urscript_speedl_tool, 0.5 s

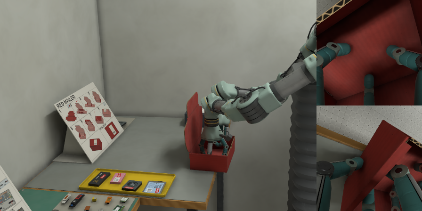R 237 705 1773, -7 99 -14, -29 -16 -94, 2, tips 0 -19 144, 5 1 144, -5 0 145. L 193 721 1654, 0 100 1, -29 1 -96, 63, tips 0 39 147, 37 -20 147, -33 -19 147. Base. Camera 1520, -1 28 96, 100 5 0

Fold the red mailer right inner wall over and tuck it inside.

speedl(in_tool([0.000, -0.003, -0.006, -0.21, 0.00, 0.00]), a=5) # right
rq_move(186) # right
set_thumb([0.000, 0.000, 0.000]) # right
set_index([0.000, 0.000, 0.000]) # right
set_middle([0.000, 0.000, 0.000]) # right
speedl(in_tool([0.000, -0.001, 0.000, 0.00, 0.00, 0.00]), a=5) # left
rq_move(136) # left
set_thumb([0.000, -0.002, 0.001]) # left
set_index([-0.007, 0.002, -0.001]) # left
set_middle([-0.002, 0.002, 0.000]) # left
set_base([0.000, 0.000, 0.000])
